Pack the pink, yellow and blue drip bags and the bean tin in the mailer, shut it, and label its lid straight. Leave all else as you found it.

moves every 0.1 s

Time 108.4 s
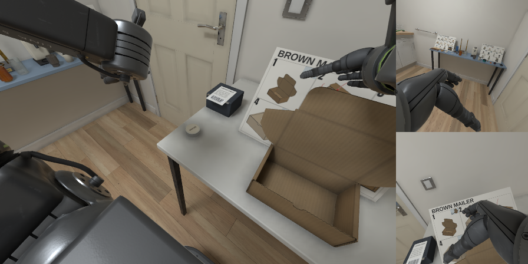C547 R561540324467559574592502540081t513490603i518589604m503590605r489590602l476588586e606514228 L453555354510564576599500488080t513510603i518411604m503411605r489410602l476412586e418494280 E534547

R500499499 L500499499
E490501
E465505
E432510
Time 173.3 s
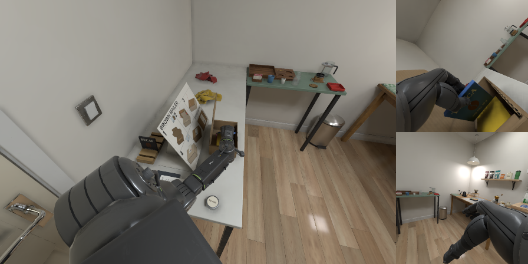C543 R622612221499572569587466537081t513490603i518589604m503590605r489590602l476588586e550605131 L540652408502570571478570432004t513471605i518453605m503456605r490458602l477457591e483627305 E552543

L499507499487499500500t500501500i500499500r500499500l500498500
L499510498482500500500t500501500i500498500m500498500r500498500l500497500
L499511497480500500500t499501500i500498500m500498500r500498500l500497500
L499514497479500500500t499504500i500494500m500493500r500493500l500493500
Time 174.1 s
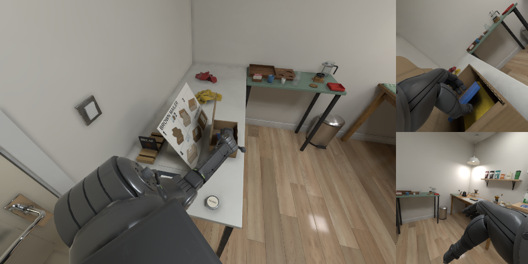C543 R622612221499572569587466537081t513490603i518589604m503590605r489590602l476588586e550605131 L540659403502591541479541411032t512484604i518439605m503440605r490441602l476440592e484626307 E552543

L502468489498501497500
L503464492497501496500t500499500
L503465491496501494500t500499500
L502473485493502490500e492502499
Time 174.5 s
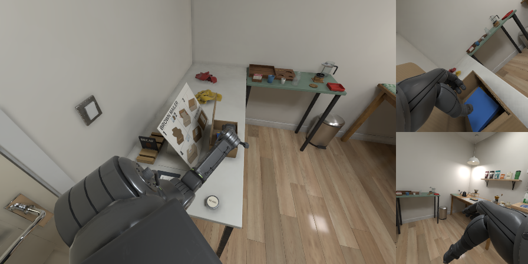C543 R622612221499572569587466537081t513490603i518589604m503590605r489590602l476588586e550605131 L541648399506592538480539410032t513484604i518439605m503438605r489438602l476437592e482627306 E552543

L502480477490503486500
L501487471488504483500
L500490467487504482500
L499492466487504482500
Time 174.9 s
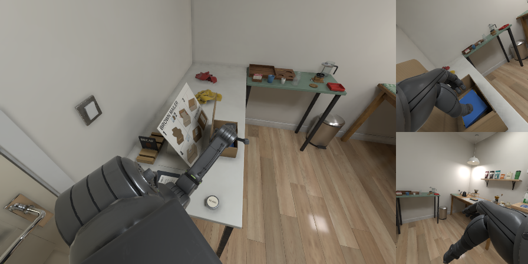C543 R622612221499572569587466537081t513490603i518589604m503590605r489590602l476588586e550605131 L542642390525593526482530406032t513483604i518439605m503438605r489438602l476437592e478629303 E552543

L497493465487504482500
L495494465487504481500e474506486
L493495465487503481500e469505487
L490495465487503482500
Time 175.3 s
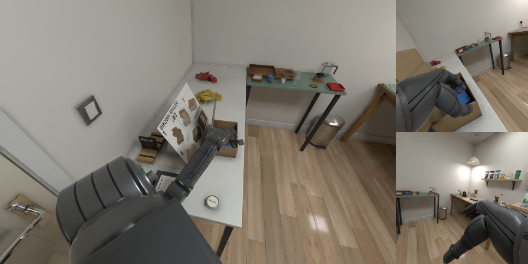C543 R622612221499572569587466537081t513490603i518589604m503590605r490590602l476588586e550605131 L542640377545588510484520403032t513483604i518439605m503438605r489438602l476437592e470631297 E552543

L488496465487504482500
L487496464487504482500
L487496464487504481500e468501478
L487497464486504481500e463498481
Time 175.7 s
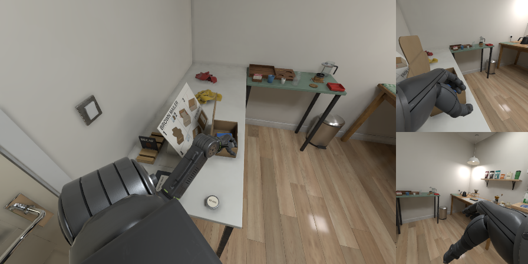C543 R622612221499572569587466537081t513490603i518589604m503590605r489590602l476588586e550605131 L539638364563577495482509402032t513483604i518439605m503438605r489438602l476437592e461633289 E552543

L487497466487504482500e465496481
L490498477491503487500e477497485
L494499488495501493500e489498492
hold
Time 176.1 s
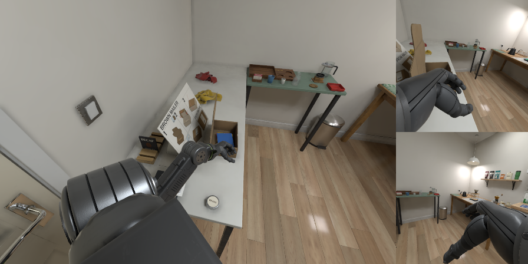C543 R622612221499572569586466537081t513490603i518589604m503590605r490590602l476588586e550606131 L536637355575565485479501402032t513483604i518439605m503438605r489438602l476437592e452632284 E552543

hold
hold
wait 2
L499500500
L500501500
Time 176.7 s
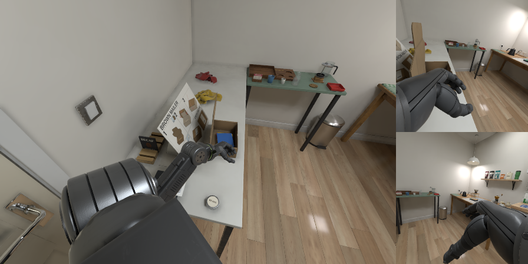C543 R622612221499572569587466537081t513490603i518589604m503590605r489590602l476588586e550605131 L536637355575564484480500402032t513483604i518439605m503438605r489438602l476437592e452632284 E552543

hold
hold
hold
hold
B501498502
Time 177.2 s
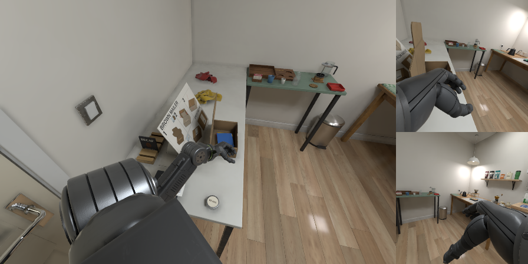C543 R622612221499572569587466537081t513490603i518589604m503590605r489590602l476588586e550605131 L536637355575564484480500402032t513483604i518439605m503438605r489438602l476437592e452632284 E552543

B503495506
B505492512
B508489516
B510485521
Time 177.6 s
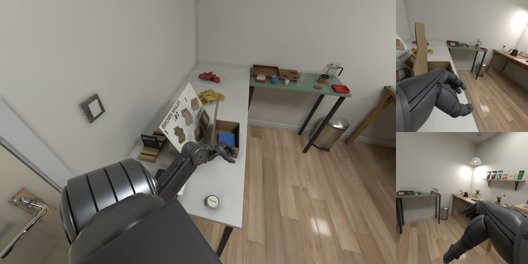C543 R622611221499572569586466537081t513490603i518589604m503590605r489590602l476588586e552606131 L537637355575564484480500402032t513483604i518439605m503438605r489438602l476437592e453632283 E552543

B512482525
B514479530
B517475535
B519472539
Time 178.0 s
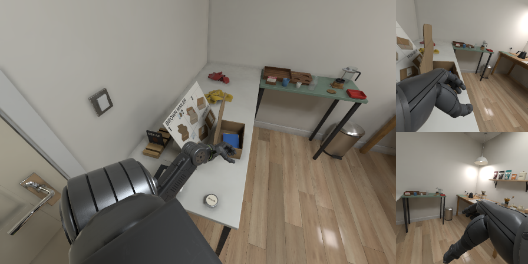C543 R622611221499572569586466537081t513490603i518589604m503590605r489590602l476588586e551606131 L537637355575564484480500402032t513483604i518439605m503438605r489438602l476437592e452632284 E552543

B521470543
B523467547
B526464551
B528461555
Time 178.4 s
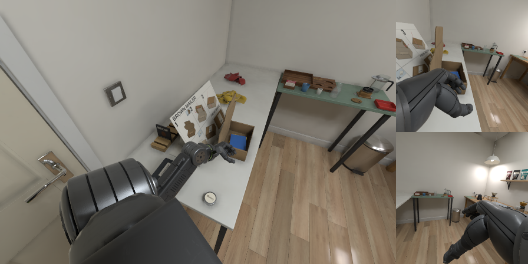C543 R622611221499572569586466537081t513490603i518589604m503590605r490590602l476588586e551606131 L537637355575564484480500402032t513483604i518439605m503438605r489438602l476437592e452632284 E552543

B529459559
B531457562
B533455566
B535453569
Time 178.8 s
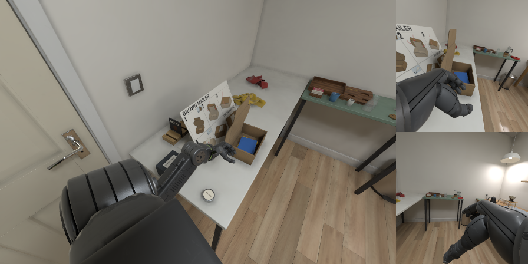C543 R622612221499572570586466537081t513490603i518589604m503590605r489590602l476588586e551606132 L537637355575564484480500402032t513483604i518439605m503438605r489438602l476437592e452632284 E552543

B536451571
B538449574
B539447577
B540445579
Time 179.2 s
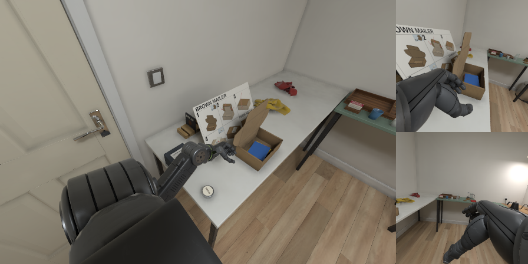C543 R622612221499572570586466537081t513490603i518589604m503590605r489590602l476588586e550606132 L536637355575564484480500402032t513483604i518439605m503438605r489438602l476437592e452632284 E552543

B541444581
B543444583
B543443584
B544442585
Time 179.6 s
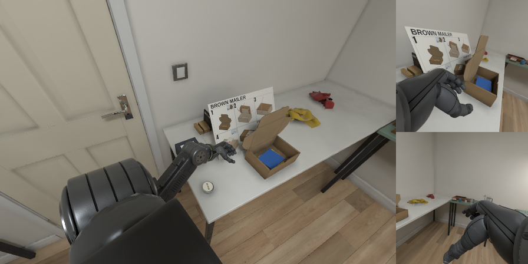C543 R622612221499572570587466537081t513490603i518589604m503590605r489590602l476588586e550606132 L536637355575564484480500402032t513483604i518439605m503438605r489438602l476437592e452632284 E552543

B545441586
B545440587
B545440588
B545440588
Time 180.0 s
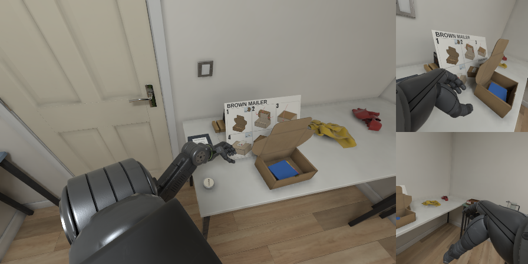C543 R622612221499572570587466537081t513490603i518589604m503590605r489590602l476588586e557606133 L536637355575564484480500402032t513483604i518439605m503438605r489438602l476437592e454632282 E552543

B545440588
B545440587
B545441587
B545441586
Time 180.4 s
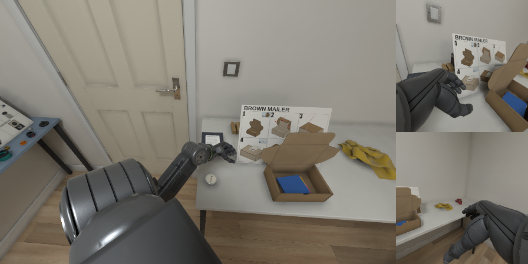C543 R622612221499572570587466537081t513490603i518589604m503590605r489590602l476588586e550606132 L536637355575564484480500402032t513483604i518439605m503438605r489438602l476437592e452632285 E552543

B544442585
B543443583
B542444582
B541445580
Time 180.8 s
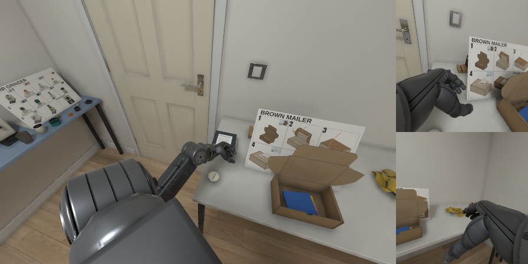C543 R622612221499572570587466537081t513490603i518589604m503590605r489590602l476588586e556606133 L536637355575564484480500402032t513483604i518439605m503438605r489438602l476437592e453632282 E552543

B540446578
B539448576
B537450574
B535452571
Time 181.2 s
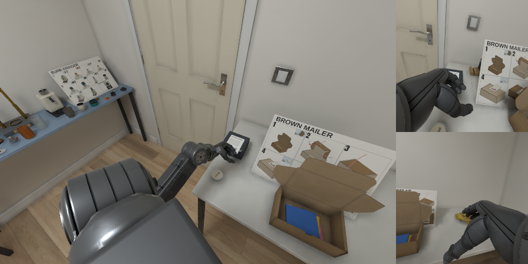C543 R622612221499572570587466537081t513490603i518589604m503590605r489590602l476588586e555606133 L536637355575564484480500402032t513483604i518439605m503438605r489438602l476437592e453632282 E552543

B534453567
B533455564
B531458561
B528460557
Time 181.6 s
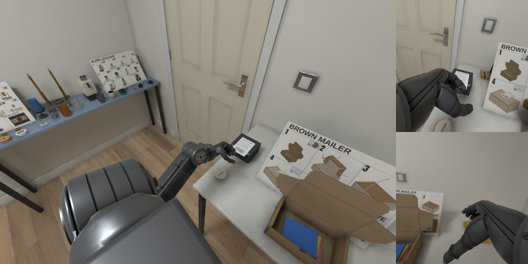C543 R622612221499572570587466537081t513490603i518589604m503590605r489590602l476588586e550606132 L536637355575564484480500402032t513483604i518439605m503438605r489438602l476437592e451632284 E552543

B526462554
B525465550
B523468546
B520471541
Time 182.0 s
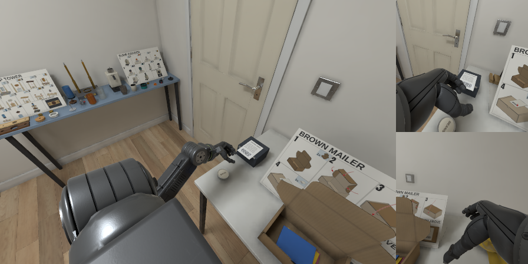C543 R622612221499572569587466537081t513490603i518589604m503590605r489590602l476588586e550606132 L536637355575564484480500402032t513483604i518439605m503438605r489438602l476437592e451632284 E552543

B518474537
B516477533
B514480529
B511483524
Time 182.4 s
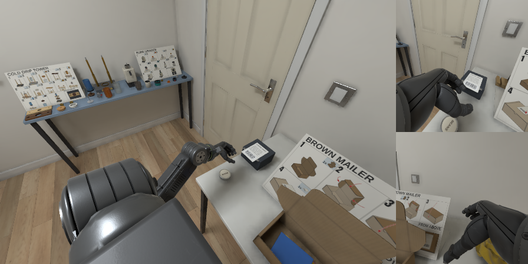C543 R622612221499572569587466537081t513490603i518589604m503590605r489590602l476588586e550605132 L536637355575564484480500402032t513483604i518439605m503438605r489438602l476437592e451632284 E552543

B509486519
B507490514
B504493509
B502496505
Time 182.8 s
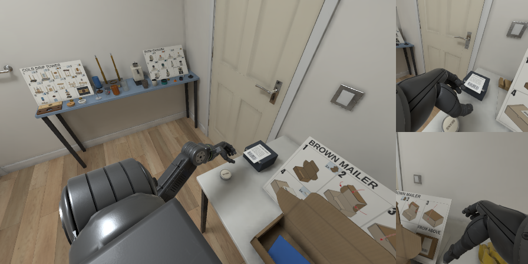C543 R622612221499572570587466537081t513490603i518589604m503590605r490590602l476588586e550605132 L536637355575564484480500402032t513483604i518439605m503438605r489438602l476437592e451632284 E552543

hold
hold
hold
hold
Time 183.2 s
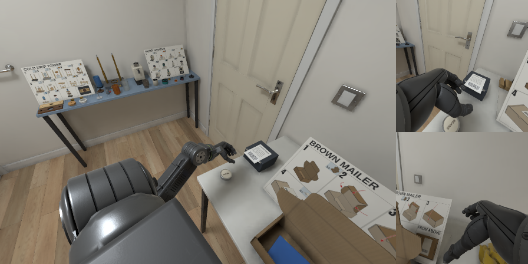C543 R622612221499572569587466537081t513490603i518589604m503590605r490590602l476588586e550605131 L536637355575564484480500402032t513483604i518439605m503438605r489438602l476437592e452632284 E552543

hold
E497501
E479505
E449511
E415517
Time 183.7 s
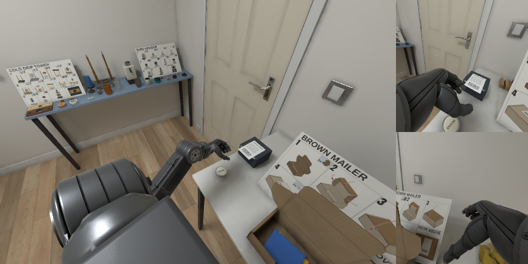C544 R622611230493572569583466543081t513490603i518589604m503590605r489590602l476588586e557605136 L527637357576564490487500401032t513483604i518439605m503438605r489438602l476437592e448632280 E548544

E388523
E377525
E383524
E406519
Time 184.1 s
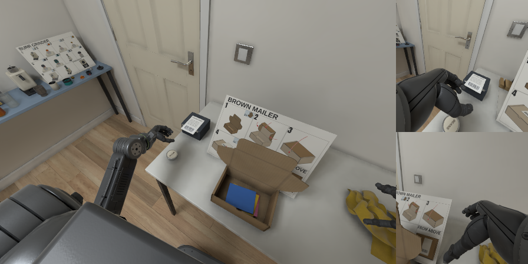C550 R608609288462572558553466577081t513490603i518589604m503590605r489590602l476588586e594603174 L463635355572564527535500406032t513483604i518439605m503438605r489438602l476437592e430630250 E520550

E442512
hold
hold
hold
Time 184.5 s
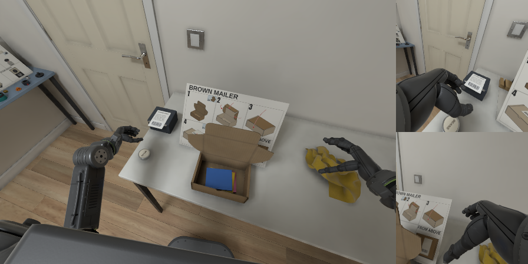C552 R594608309451572549537466586081t513490603i518589604m503590605r489590602l476588586e604602194 L439634346565564541553500415032t513483604i518439605m503438605r489438602l476437592e427629237 E508552

hold
hold
hold
L492510499499507503500t500502500i500497500m500497500r500497500l501497500
L484519499497514506500t500508500i500491500m500492500r500491500l501491500
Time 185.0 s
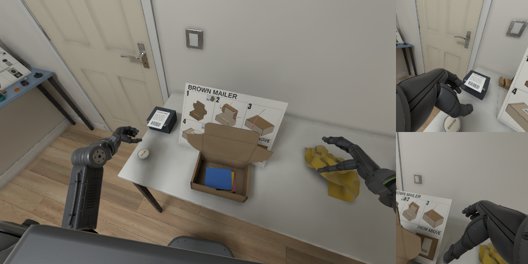C552 R594608309451572549537466587081t513490603i518589604m503590605r490590602l476588586e604602195 L438635346565565539552500414033t513483604i518438606m503438605r489438602l477436592e426628236 E508552

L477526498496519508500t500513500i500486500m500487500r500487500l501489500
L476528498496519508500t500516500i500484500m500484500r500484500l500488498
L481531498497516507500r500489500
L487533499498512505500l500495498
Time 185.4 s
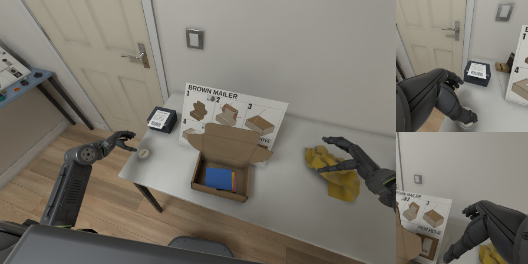C552 R594608309451572549537466587081t513490603i518589604m503590605r490590602l476588586e604602195 L432645345566572522532500405066t512499605i518421606m503421605r489420602l477422591e412622239 E508552

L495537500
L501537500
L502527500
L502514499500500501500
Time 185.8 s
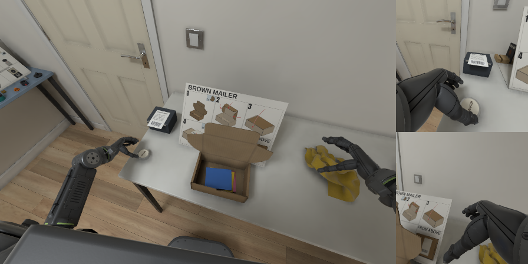C552 R594608309451572549537466587081t513490603i518589604m503590605r489590602l476588586e604602195 L430657345565574517526500403070t512502604i518419606m503419605r489419602l477419589e411622240 E508552

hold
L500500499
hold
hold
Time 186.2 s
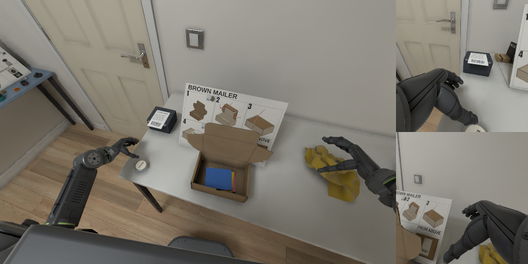C552 R594608309451572549537466587081t513490603i518589604m503590605r489590602l476588586e604602195 L431658345565574517526500403070t512502604i518419606m503419605r489419602l477419589e412623240 E508552

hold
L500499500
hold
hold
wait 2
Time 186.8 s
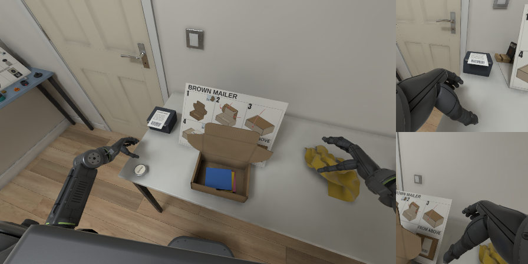C552 R594608309451572549537466587081t513490603i518589604m503590605r489590602l476588586e604602195 L431658345565574517526500403070t512502604i518419606m503419605r489419602l477419589e412623241 E508552

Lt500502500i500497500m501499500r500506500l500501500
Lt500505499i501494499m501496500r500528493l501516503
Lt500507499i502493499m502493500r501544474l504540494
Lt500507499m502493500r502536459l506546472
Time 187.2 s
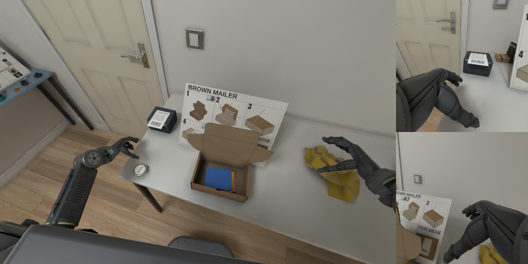C552 R594608309451572549537466587081t513490603i518589604m503590605r489590602l476588586e604602195 L431658345565574517526500403080t512508604i520412605m505414605r491458585l480451589e412623241 E508552

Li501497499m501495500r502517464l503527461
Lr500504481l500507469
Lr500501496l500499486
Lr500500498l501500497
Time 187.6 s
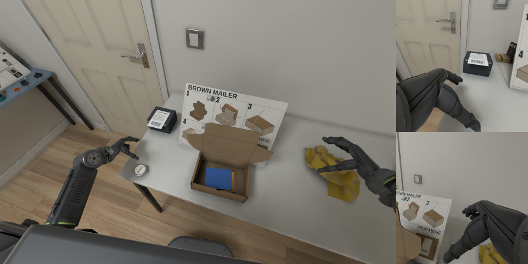C552 R594608309451572549537466587081t513490603i518589604m503590605r489590602l476588586e604602195 L431658345565574517526500403080t512511603i520413605m505410605r491467558l482468552e412623241 E508552

L500499492l501500498
L500499480i500497499
L501499468r500500498
L501499462
